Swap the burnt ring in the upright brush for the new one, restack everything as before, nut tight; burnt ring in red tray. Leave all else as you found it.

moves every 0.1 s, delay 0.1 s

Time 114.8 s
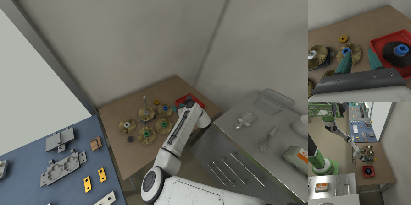C550 R543644362469557576593500538050e506605250 E469550

R554500516
R553500515500499500500
R550500514
R538500511
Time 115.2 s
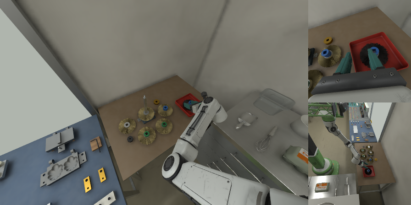C550 R565644368468558575592500539050e523611262 E469550

R525500507
R512499504
hold
hold
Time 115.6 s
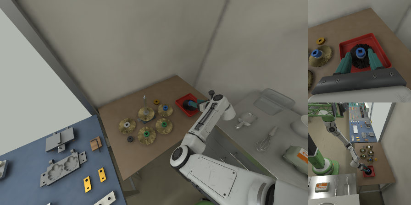C550 R575644371468557575592501539050e531611269 E469550

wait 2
R499503503
R497507508
R495512514
R494515516500500499460
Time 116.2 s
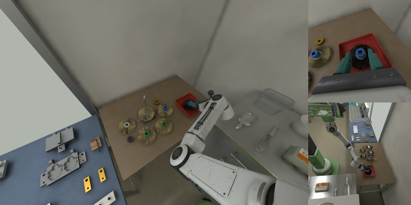C550 R574645373468557576592500539050e531611270 E469550

R494514514500500499460
R496509510500500500460
R498504505
R499501502500500500460
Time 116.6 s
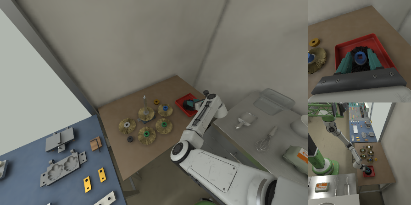C550 R572651379468558575592500539043e532609273 E469550

R500500500500500500466
hold
hold
hold
hold
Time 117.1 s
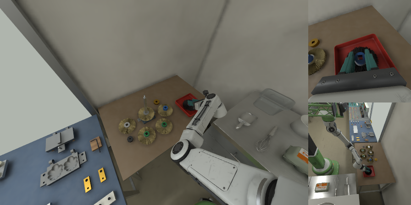C550 R571651379468557575592500539033e532609273 E469550

R500493500
R499484499
R492472498
R485463496500499500500
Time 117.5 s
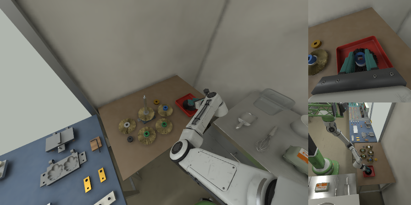C550 R571647379468558575592500539033e531608274 E469550

R473461493501498500500
R463464490501497500500
R457466488500496500500e477498483
R456466487499496500500e478497484
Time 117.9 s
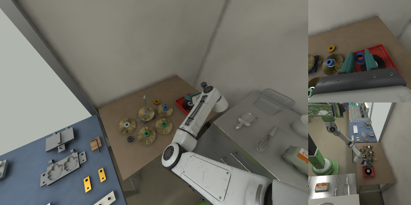C550 R558631375466557575591499541033e523607270 E469550

R457465488500496500500
R456465488500496501500
R456466488500496501500
R457466488500497500500
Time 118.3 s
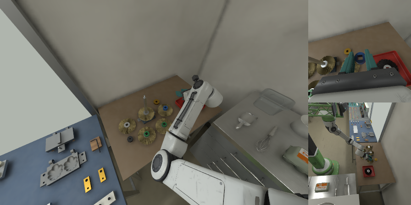C550 R540616370462557573589500546033e513605264 E469550

R457466488500497500500
R456466487500496500500e479489489
R454470487500496500500e481490487
R452475486500496500500e480490484
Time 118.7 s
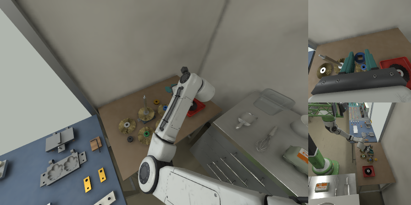C550 R521602364458557571586500551033e503600259 E469550

R449483485500496500500e482492479
R448491485500496500500e485494474
R449501486500496500500e490497472
R453507487500497500500e494500472
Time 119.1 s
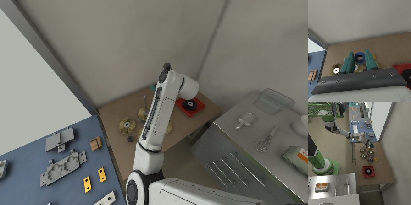C550 R499596358454557568583500556033e495597250 E469550

R465509490500497500500
R478507493
R490504497
hold
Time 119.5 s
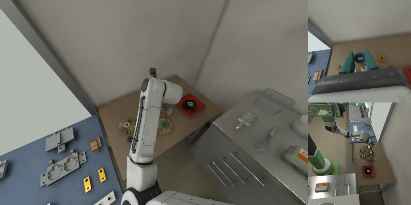C550 R486600355452557567581500558033e494597241 E469550

hold
hold
R501504499
R501510499
R501518499
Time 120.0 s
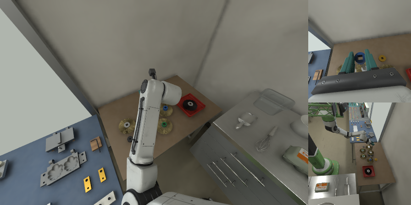C550 R486601354452557567581500558033e494597240 E469550

R501523500
R500527500
R500531500
R500539499
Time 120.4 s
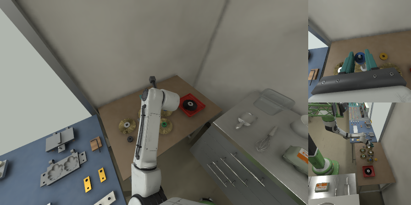C550 R486611354452557567581500558033e497601237 E469550

R501546499e519515490
R500549500499499500500e520515492
R500549500
R500544499500500500500
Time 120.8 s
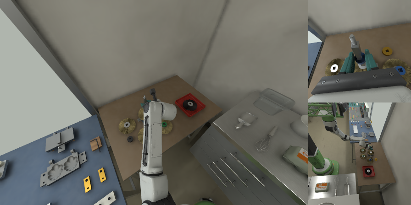C550 R486631354452557566581500559033e505607233 E469550

R500537499
R500526500
R500515500
R500506499
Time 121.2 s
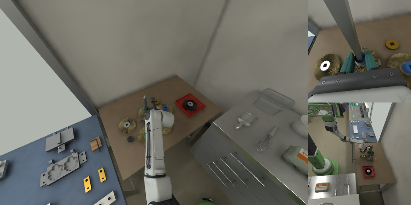C550 R486645354452557566581500559033e509609231 E469550

hold
hold
R500500500500500500517
hold
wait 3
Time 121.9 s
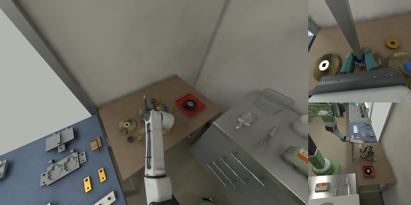C550 R486646354452557567581500559033e509609231 E469550

hold
hold
hold
R501499499
R504495495e504503496
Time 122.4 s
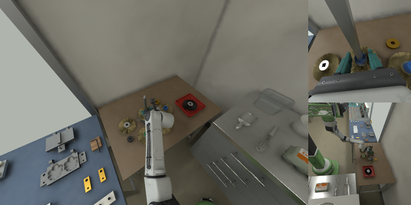C550 R486646354452557566581500559050e509609231 E469550

R508491490e506503490
R515488482e506503484
R522487476500500500506e506502478
R530494473e508503476
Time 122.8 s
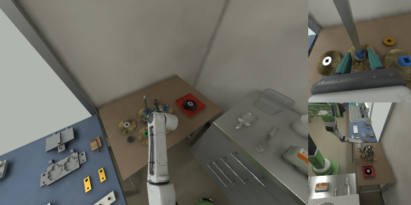C550 R491642349452557567581500559050e511610227 E469550

R536503473e510502477
R540510473e509501478
R542512472e507500479
R541512472499501500500e505499481
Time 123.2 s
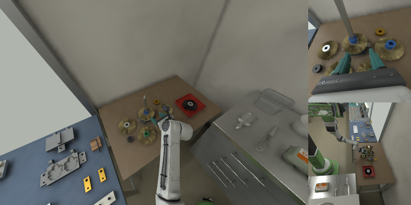C550 R506643337452557567581500559056e514611217 E469550

R538511475e504498485
R529509481e503499490
R519506487
R509503494
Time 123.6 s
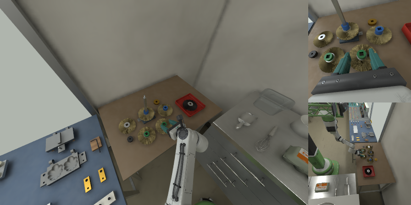C550 R520648328453557567582500558056e516610210 E469550

hold
hold
hold
hold
R498503503
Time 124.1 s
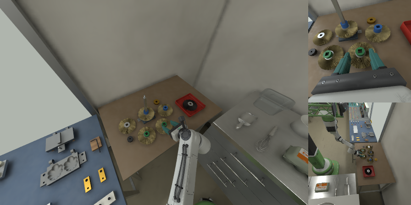C550 R522648327453557567582500558056e516610209 E469550

R495508507
R492513511
R490516514500500500479
R492514513e506505508
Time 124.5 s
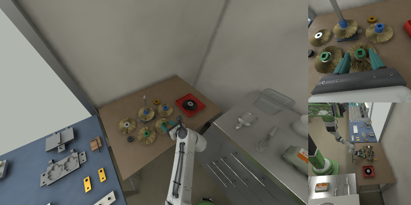C550 R519652330452557567582500558056e517611211 E469550

R494510509e506504505
R497505504
hold
hold
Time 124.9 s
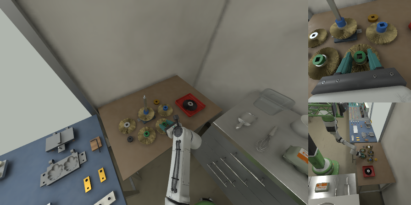C550 R517656334453558567582500558043e519613214 E469550

hold
hold
R500500500500500500494
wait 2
Re494497502
Re482492507
Re474488511
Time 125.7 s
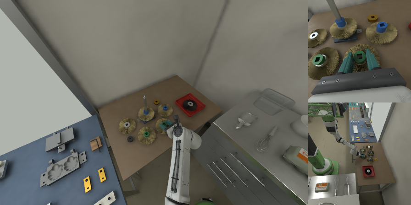C550 R517656334453557567582500558039e518612214 E469550

Re471486514
Re471485516
Re471484518
Re472482520
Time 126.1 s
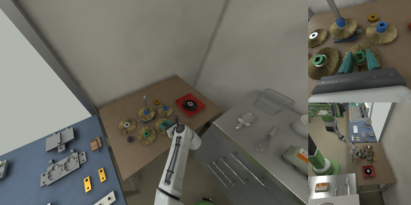C550 R517656334453557567582500558039e506607220 E469550

Re473481522
Re475480524
Re477479526
Re480480526
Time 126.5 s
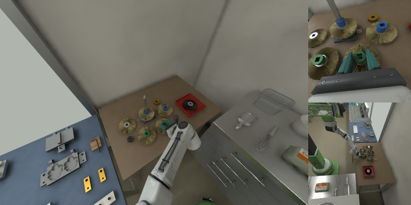C550 R517656334453557567582500558039e495599230 E469550

Re488487517
hold
hold
hold
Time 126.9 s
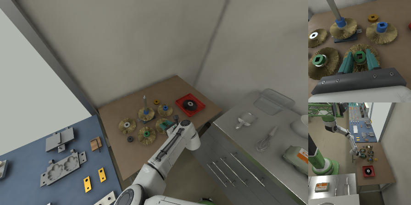C550 R517656334452557567582500558039e489593237 E469550

R500495500
R500488500
R499477501
R498468501
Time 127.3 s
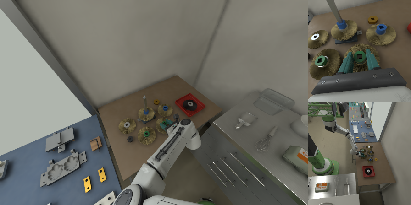C550 R517653334453558567582500558039e489593237 E469550

R495458504501500500500
R491452506e486483501
R488448508e486482502
R487447508e486480504
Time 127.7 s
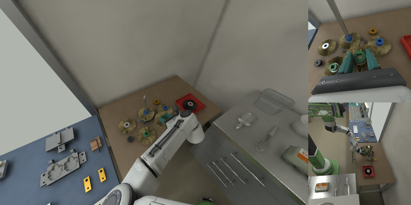C550 R514634335453557567582500558039e484586237 E469550

R488447509e486479506
R488448509e487478507
R487449509e487477508
R484451510e488477508
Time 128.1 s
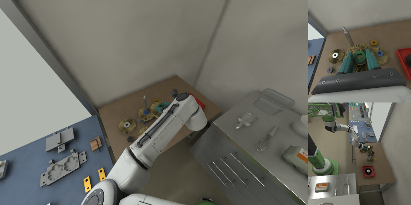C550 R509612339453557567582500558039e478578240 E469550

R481458512
R478468515
R474480518
R470490520
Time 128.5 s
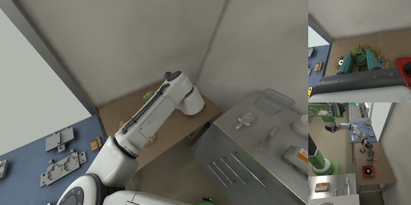C550 R500596345453557567582500558039e473568243 E469550

R470500520
R472506518
R480507513
R488505507
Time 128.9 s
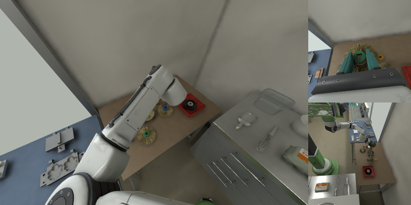C550 R488596353453557567581500558039e471564243 E469550

R495502503
hold
hold
hold
R501503500
